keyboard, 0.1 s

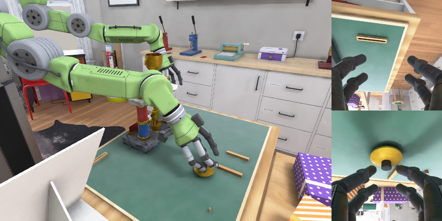R 118 369 429, 59 79 -17, 27 0 96, 32, tips 19 -24 147, 18 24 146, -18 24 146, -18 -24 146. L 35 311 886, 39 90 -20, 46 0 89, 68, tips 18 42 146, 18 -42 146, -18 -42 147, -18 42 146. Base. Camera 424, 0 45 90, 100 1 0

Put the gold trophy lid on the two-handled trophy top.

R> f2
